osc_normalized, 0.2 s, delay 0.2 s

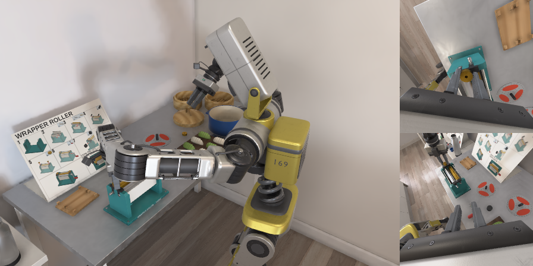R 361 -148 1179, 39 59 -71, 84 -55 -1, 24. L 481 246 1011, 0 -1 -100, 73 -69 0, 27. Base. Camera -200 998 1794, 36 -78 -51, -91 -41 -1

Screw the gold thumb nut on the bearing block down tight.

[0.000, 0.000, 0.000, 0.000, 0.000, 0.000, 0.56, 0.000, 0.000, 0.000, -0.011, -0.006, -0.666, 0.62, 0.000, 0.000, 0.000]
